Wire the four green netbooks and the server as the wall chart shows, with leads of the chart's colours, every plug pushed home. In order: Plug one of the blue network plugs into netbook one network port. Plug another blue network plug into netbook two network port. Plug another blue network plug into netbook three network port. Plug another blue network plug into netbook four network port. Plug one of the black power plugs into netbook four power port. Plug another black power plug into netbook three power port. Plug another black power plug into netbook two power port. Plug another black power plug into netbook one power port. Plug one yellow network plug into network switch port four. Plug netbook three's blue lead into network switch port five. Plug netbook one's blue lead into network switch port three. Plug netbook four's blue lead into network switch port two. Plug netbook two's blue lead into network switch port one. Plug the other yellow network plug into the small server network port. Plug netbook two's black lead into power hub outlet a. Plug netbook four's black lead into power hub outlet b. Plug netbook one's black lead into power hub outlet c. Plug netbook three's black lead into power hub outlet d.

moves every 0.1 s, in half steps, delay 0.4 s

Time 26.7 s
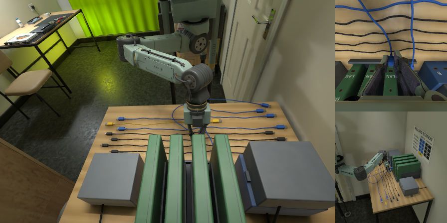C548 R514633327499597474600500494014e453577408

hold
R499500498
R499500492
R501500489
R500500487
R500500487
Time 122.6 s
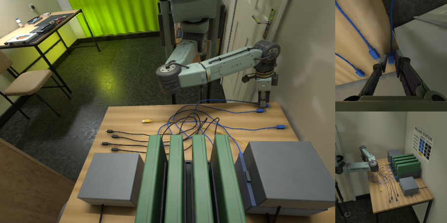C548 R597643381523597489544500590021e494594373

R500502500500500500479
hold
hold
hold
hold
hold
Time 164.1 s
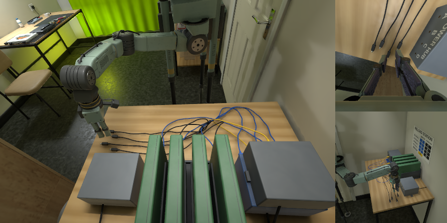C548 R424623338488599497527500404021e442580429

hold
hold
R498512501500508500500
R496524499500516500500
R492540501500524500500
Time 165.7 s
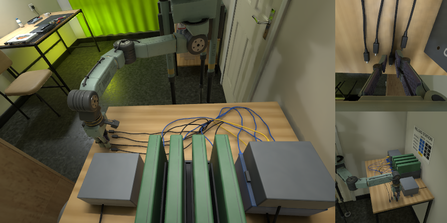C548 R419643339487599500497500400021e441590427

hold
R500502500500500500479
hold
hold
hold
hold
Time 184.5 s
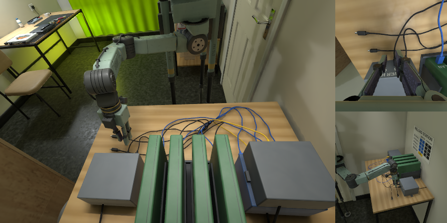C548 R445625332496599488596501474021e442584427

R482496502501554502500e504490494
R482498502500554500500e504492492
R481498500500552500500e506490492
R481496500500554500500e507490489
R481496500500554500500e507490489
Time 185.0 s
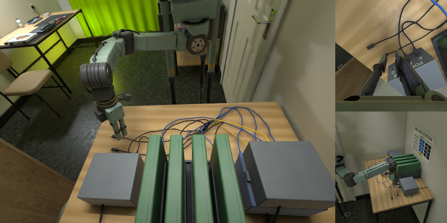C548 R441623335491599491572500431021e442579430

R483496499500554500500
R484500495500550500500
R483504487500548500500
R485508480501540502500
R491510480501526502500
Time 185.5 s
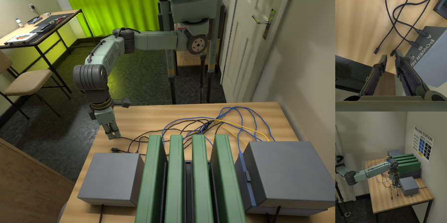C548 R436622335489599496531500405021e443577427

R494508483500516500500
R496504487498510501500
R497502492498506501500
hold
hold
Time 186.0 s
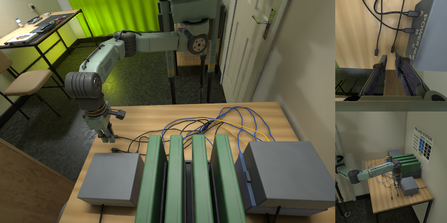C548 R432624332488599501497501400021e446577421

hold
R500516500500504500500e499500498
R499534498500508500500e497508499
R497556499500510500500e494522500
R497566499500512500500
R498566501500510500500
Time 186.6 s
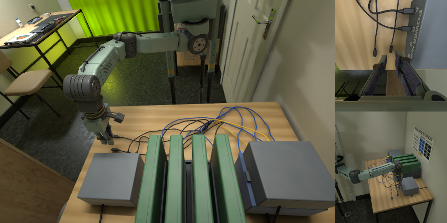C548 R432624330488599501493500400021e447578419

R502558499500506500500
R500544500
R500530500
R500516500
R500510500
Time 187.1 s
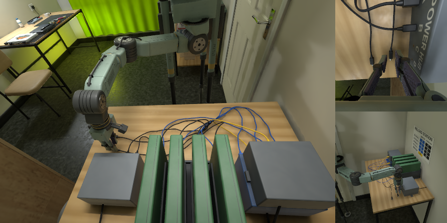C548 R431638330488599502484500401021e445583419

hold
R500502500
hold
hold
R500500500500500500479
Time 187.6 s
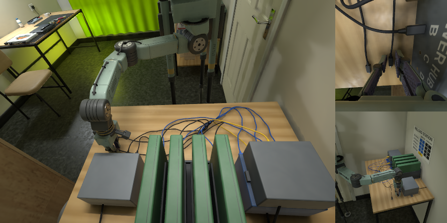C548 R431645330488599502483500401021e445588419

hold
hold
hold
hold
hold
hold
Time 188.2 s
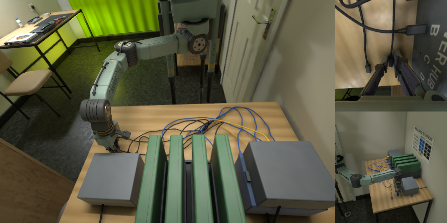C548 R431645330488599502483500401012e445588419

hold
R502492499
R503476501e503480501
R503464503500488500500
R504460507500470500500
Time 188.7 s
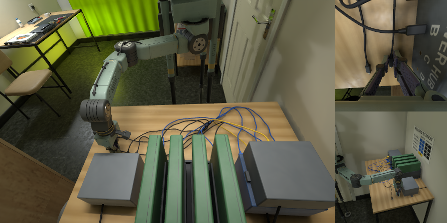C548 R431645330488599502483500401011e445588419

R508472510500454500500
R508484512500448500500
R506492513500446500500e489498525
R506496513500446500500e490496527
R506496513500446500500e490500527
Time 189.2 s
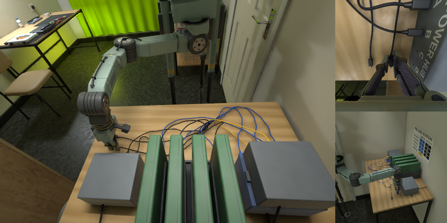C548 R432638331488599500497500400011e445584420

R508496512500444500500e491502522
R508496510502446499500e493506522
R507498508501446497500e494504519
R506500504499446498500
R506500500500446500500
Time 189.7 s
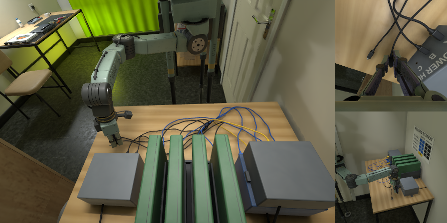C548 R434636334488599494545500411011e442583427

R508500499500446500500
R508500497500444500500
R508500497500444500500e499504503
R508500497500448500500
R506500494500454500500
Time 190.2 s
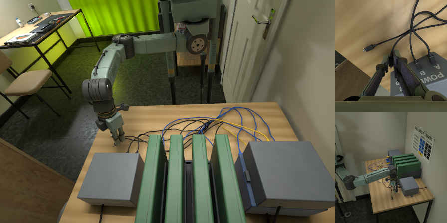C548 R436636335493599490582500443011e440585431

R504502488500464500500
R502504482500476500500
R501504478500488500500
R499502479
R499502485
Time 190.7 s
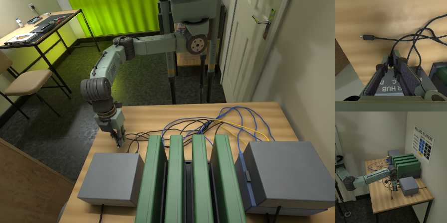C548 R438636334499599488599500486011e440587432

R499502492
hold
hold
hold
R499498498
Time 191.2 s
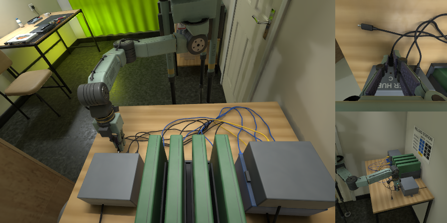C548 R438637330500599488600500494011e441589427

R500498494
R501498489
R498500488
R498500488
R500500487
R501500489
R499500490e504492494
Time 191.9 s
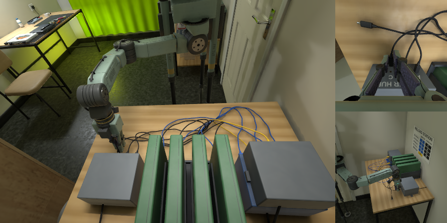C548 R438636328500599488600500494011e442589425

R499500490
R501498489
R501500489
R499498490498498501500
R498498488
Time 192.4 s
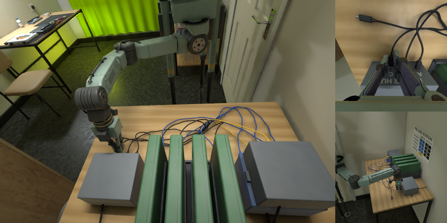C548 R438637325500599488600500494011e443588422

R499498485
R499500485
R499500484
R499500484
hold
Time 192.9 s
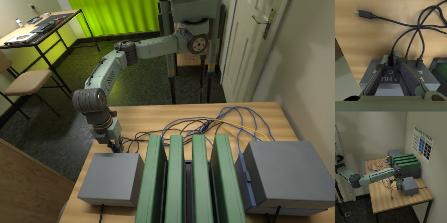C548 R437637324500599489600500495011e444588420

hold
R501498497
R501498504
hold
R501498504
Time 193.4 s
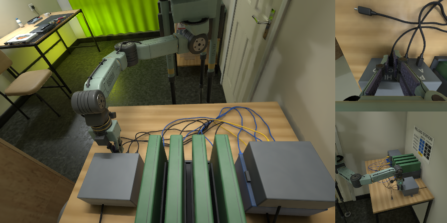C548 R437637322500599489600500495011e445588418

hold
hold
R500500500500500500500
hold
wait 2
R501500502500500500510
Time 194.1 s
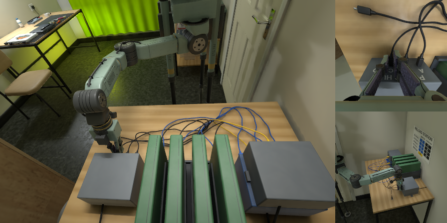C548 R437637322499599487600500494011e444588420

hold
hold
hold
R500494500
R500478506
R500462519502508499500
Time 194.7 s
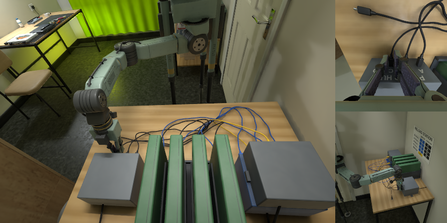C548 R437637323499599487600500494016e444588420

R496448544502522499500
R493448559500536500500e484466552
R492460558500548500500e486468558
R492478545502552499500
R489492531502552499500
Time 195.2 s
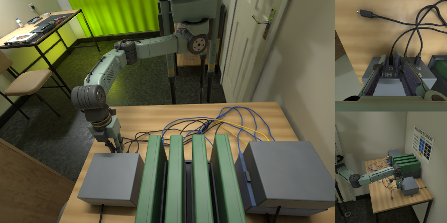C548 R437633324499599487600500492021e444586421

R490498520500552500500
R489500516500554500500
R490500514502554499500e502488506
R490500514502552499500e503484503
R490500514500554500500e502486506
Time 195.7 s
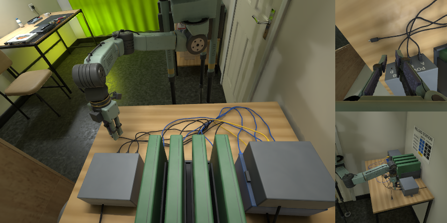C548 R436624337494599489588500453021e441580432

R488500515500552500500e501490504
R488500515500554500500e501492504
R488500515500554500500e502492499
R490500514500552500500e502492499
R489500512500552500500e502492499
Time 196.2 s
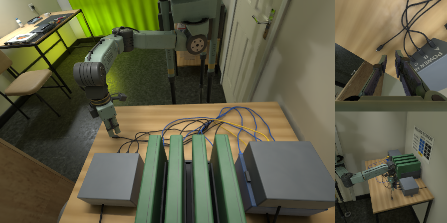C548 R433624341490599493556500417021e441577434

R489500512500552500500e502494499
R491500511500548500500e502494499
R493500511500538500500
R494498508500528500500
R496500506500518500500
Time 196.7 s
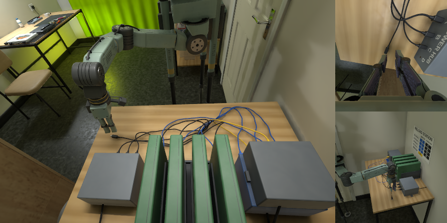C548 R430624344488599499512500401021e441575435

R499500503500512500500
hold
R500500500500502500500
hold
hold
